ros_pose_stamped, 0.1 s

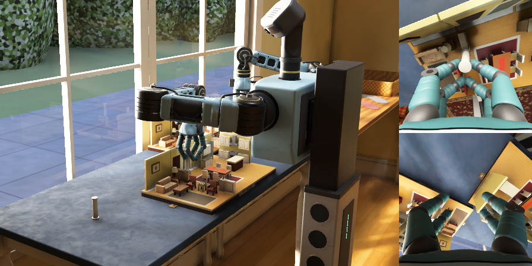R 401 -361 200, 0 0 -100, -50 86 0, 57, tips 19 -36 131, 19 37 131, -19 36 131, -19 -36 131. L 388 30 106, 1 3 -100, -29 -96 -3, 10, tips 19 13 130, 19 -13 131, -19 -6 128, -19 6 128. Base. Camera -561 1486 671, 51 -82 -27, -84 -54 1
right_pose: {position: {x: 0.4011, y: -0.3607, z: 0.2003}, orientation: {x: -0.260, y: 0.965, z: 0.001, w: 0.002}}
right_gripper: {position: 0.0566}
right_thumb: {thumb_x: 0.0186, thumb_y: -0.0363, thumb_z: 0.1312}
right_index: {index_x: 0.0186, index_y: 0.0365, index_z: 0.1310}
right_middle: {middle_x: -0.0186, middle_y: 0.0363, middle_z: 0.1308}
right_ring: {ring_x: -0.0186, ring_y: -0.0361, ring_z: 0.1309}
left_pose: {position: {x: 0.3881, y: 0.0301, z: 0.1058}, orientation: {x: -0.989, y: 0.146, z: -0.002, w: 0.014}}
left_gripper: {position: 0.0096}
left_thumb: {thumb_x: 0.0185, thumb_y: 0.0126, thumb_z: 0.1300}
left_index: {index_x: 0.0186, index_y: -0.0133, index_z: 0.1310}
left_middle: {middle_x: -0.0186, middle_y: -0.0059, middle_z: 0.1284}
left_ring: {ring_x: -0.0186, ring_y: 0.0058, ring_z: 0.1285}
base: {forward: 0.0000, left: 0.0000, turn_left: 0.000}

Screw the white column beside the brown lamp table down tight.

right_pose: {position: {x: 0.4013, y: -0.3612, z: 0.2000}, orientation: {x: -0.260, y: 0.965, z: 0.001, w: 0.002}}
right_gripper: {position: 0.0569}
right_thumb: {thumb_x: 0.0186, thumb_y: -0.0362, thumb_z: 0.1311}
right_index: {index_x: 0.0186, index_y: 0.0362, index_z: 0.1314}
right_middle: {middle_x: -0.0186, middle_y: 0.0367, middle_z: 0.1309}
right_ring: {ring_x: -0.0186, ring_y: -0.0364, ring_z: 0.1310}
left_pose: {position: {x: 0.3961, y: 0.0408, z: 0.1063}, orientation: {x: -0.890, y: 0.456, z: -0.005, w: 0.013}}
left_gripper: {position: 0.0000}
left_thumb: {thumb_x: 0.0186, thumb_y: 0.0044, thumb_z: 0.1267}
left_index: {index_x: 0.0186, index_y: 0.0041, index_z: 0.1232}
left_middle: {middle_x: -0.0186, middle_y: 0.0037, middle_z: 0.1238}
left_ring: {ring_x: -0.0186, ring_y: -0.0039, ring_z: 0.1238}
base: {forward: 0.0000, left: -0.0001, turn_left: 0.000}
